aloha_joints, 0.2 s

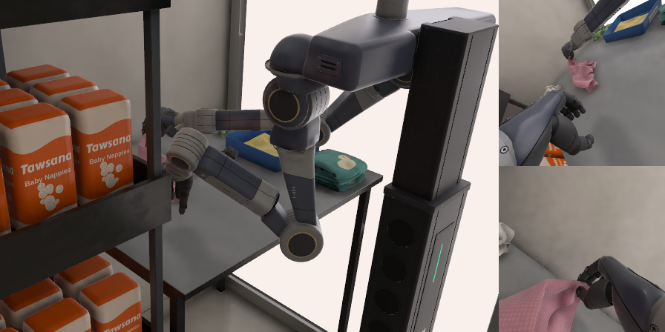R joints -21 50 -19 32 -53 -23 73, 749 71 876, 58 9 -81, 80 13 59, 0, tips 16 45 122, 22 57 126, 4 55 125, -12 50 122, -27 52 109. L joints 14 -3 31 126 43 -101 -53, 342 286 902, 9 -5 -99, -90 43 -11, 44, tips 15 -17 124, 21 -76 125, 4 -76 125, -13 -77 122, -28 -78 110. Torso joints 594. Base. Camera -556 1014 1560, 61 -66 -44, -71 -70 6
[0.238, -0.057, 0.540, 2.200, 0.743, -1.765, -0.918, 0.46, 0.015, -0.017, 0.124, 0.021, -0.076, 0.125, 0.004, -0.076, 0.125, -0.013, -0.077, 0.122, -0.028, -0.078, 0.110, -0.366, 0.874, -0.337, 0.559, -0.924, -0.398, 1.270, 0.00, 0.016, 0.045, 0.122, 0.022, 0.057, 0.126, 0.004, 0.055, 0.125, -0.012, 0.050, 0.122, -0.027, 0.052, 0.109, 0.594, 0.000, 0.000, 0.000]

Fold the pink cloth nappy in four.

[0.239, -0.058, 0.540, 2.201, 0.744, -1.765, -0.918, 0.46, 0.015, -0.017, 0.124, 0.021, -0.076, 0.125, 0.004, -0.077, 0.125, -0.013, -0.077, 0.122, -0.028, -0.078, 0.110, -0.363, 0.898, -0.346, 0.487, -1.009, -0.354, 1.373, 0.00, 0.017, 0.059, 0.116, 0.020, 0.044, 0.121, 0.005, 0.050, 0.122, -0.012, 0.050, 0.122, -0.027, 0.052, 0.109, 0.594, 0.000, 0.000, 0.000]
